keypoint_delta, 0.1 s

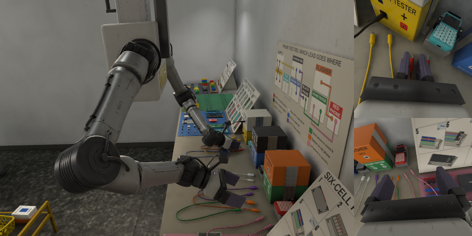R 153 503 627, 90 44 -5, -6 0 -100, 94. L 284 655 1207, 83 44 33, 37 -1 -93, 19. Base. Camera 681, -2 37 93, 100 6 0

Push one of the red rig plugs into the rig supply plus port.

R500500499 L499505500493499519507499483 B500500500
